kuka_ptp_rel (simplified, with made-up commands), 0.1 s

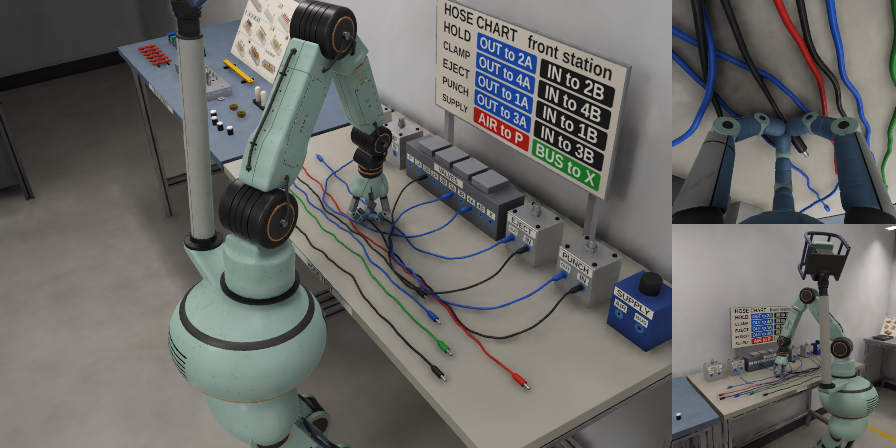R joints -24 25 127 13 19 -110, 336 192 3, 0 13 -99, -53 84 11, 0, tips 0 -7 134, 8 7 134, -6 2 133. Torso joints 291. Base. Camera -401 -1117 1004, 37 74 -56, 88 -48 -7

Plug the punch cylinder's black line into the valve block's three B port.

SET_thumb({thumb_x 0.0, thumb_y -3.0, thumb_z 0.8})
SET_index({index_x 3.0, index_y 2.0, index_z 0.9})
SET_middle({middle_x -3.0, middle_y 2.0, middle_z 1.9})
